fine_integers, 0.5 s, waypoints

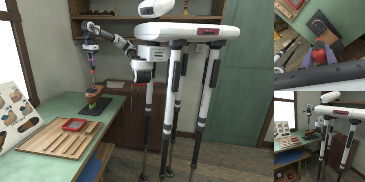R 527 -170 338, -4 -2 -100, 51 -86 0, 31. Base. Camera 567 874 521, -30 -89 -35, -95 31 2
52724,-16992,33782,30175,8356,-628,3136,0,0,0

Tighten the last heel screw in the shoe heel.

52909,-16878,33841,19753,24139,-449,2232,-46,5,-2
